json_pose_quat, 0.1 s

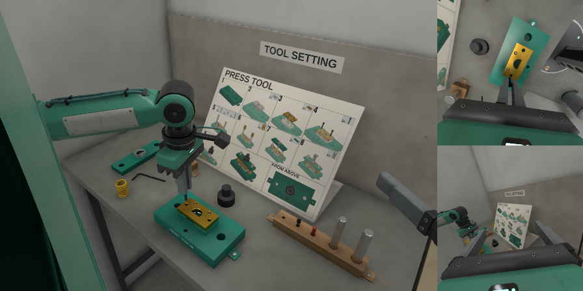R 526 -19 316, 39 92 -7, 92 -40 -5, 110. L 360 349 115, 1 0 -100, -88 -48 0, 9. Base. Camera 150 -91 555, 47 68 -56, 82 -57 0
{"right": {"position": [0.526, -0.019, 0.316], "rotation": [0.390, -0.622, -0.386, -0.559], "gripper": 0.110}, "left": {"position": [0.360, 0.349, 0.115], "rotation": [0.000, -0.860, 0.511, -0.003], "gripper": 0.009}, "base": [0.000, 0.000, 0.000]}

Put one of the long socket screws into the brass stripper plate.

{"left": {"position": [0.362, 0.347, 0.115], "gripper": 0.000}}
